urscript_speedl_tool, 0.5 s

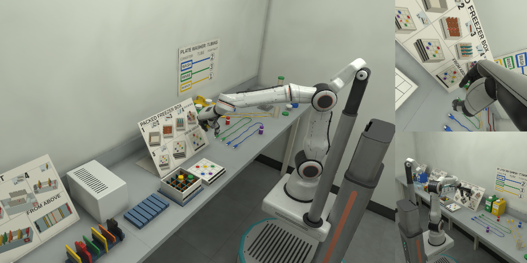R 107 788 1361, 26 91 34, -79 0 62, 26, tips 21 33 176, 22 99 178, 9 62 105, -14 57 94, -30 56 84. Base. Camera 945, 2 50 86, 100 -4 0

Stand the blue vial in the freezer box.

speedl(in_tool([-0.207, 0.069, 0.099, 0.00, 0.00, 0.00]), a=5)
rq_move(206)
set_thumb([0.000, 0.000, 0.000])
set_index([0.000, 0.000, 0.000])
set_middle([0.000, 0.000, 0.000])
set_ring([0.000, 0.000, 0.000])
set_little([0.000, 0.000, 0.000])
set_base([0.000, 0.000, 0.000])
